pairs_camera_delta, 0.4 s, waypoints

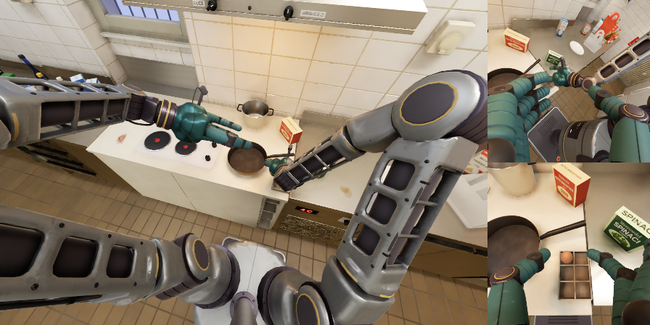R 230 10 1015, 19 -15 97, 96 22 -15, 87, tips 0 -59 232, 37 163 207, 0 56 234, -37 164 207. L -21 -85 655, 83 22 51, 41 36 -84, 92, tips 0 62 232, 37 -59 235, 0 -59 235, -37 -59 235. Camera 1879, 0 -56 -83

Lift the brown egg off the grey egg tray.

R: position x=-5 y=+21 z=+48 rotation rx=+0.0 ry=-0.1 rz=+0.0 grip=-29 thumb thumb_x=+0 thumb_y=+15 thumb_z=+0 index index_x=+0 index_y=+0 index_z=+0 middle middle_x=+0 middle_y=-16 middle_z=+0 ring ring_x=+0 ring_y=+0 ring_z=+0 | L: position x=+0 y=+0 z=+0 rotation rx=+0.1 ry=-0.2 rz=+0.0 grip=+1 thumb thumb_x=+0 thumb_y=+0 thumb_z=+0 index index_x=+0 index_y=+0 index_z=+0 middle middle_x=+0 middle_y=+0 middle_z=+0 ring ring_x=+0 ring_y=+0 ring_z=+0
